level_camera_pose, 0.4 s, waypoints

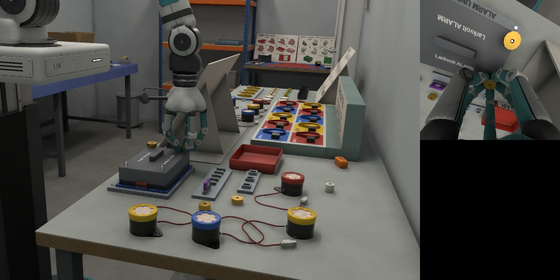R -55 297 983, 0 100 -1, 72 0 69, 19, tips 0 -18 145, 17 -6 145, 10 14 146, -10 14 145, -17 -6 146. Base. Camera 1168, 1 28 96, 100 -4 0
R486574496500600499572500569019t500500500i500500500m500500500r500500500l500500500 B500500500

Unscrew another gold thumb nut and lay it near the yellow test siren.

R486574496500600500498500600004t500508495i489504493m492487491r507490493l513505492
